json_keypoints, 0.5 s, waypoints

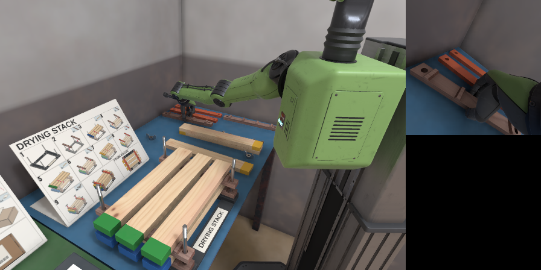R 398 -725 15, 0 0 -100, -41 -91 0, 26, tips 15 25 124, 24 66 126, 6 67 125, -10 41 60. Base. Camera 328 504 609, -2 -87 -50, -100 0 3
{"arm": {"points": [398.2, -724.9, 134.8, 407.2, -704.0, 14.8, 388.4, -746.1, 14.9], "thumb": [15.2, 25.2, 124.2], "index": [24.1, 66.2, 125.5], "middle": [6.3, 66.5, 125.1], "ring": [-10.0, 40.5, 60.1]}, "base": [0.0, 0.0, 0.000]}

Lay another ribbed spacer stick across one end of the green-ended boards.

{"arm": {"points": [400.7, -725.2, 161.1, 403.6, -712.2, 40.8, 390.6, -740.9, 41.6], "thumb": [16.7, 45.3, 118.5], "index": [22.6, 55.4, 122.7], "middle": [5.7, 57.7, 121.8], "ring": [-10.0, 41.8, 56.5]}}
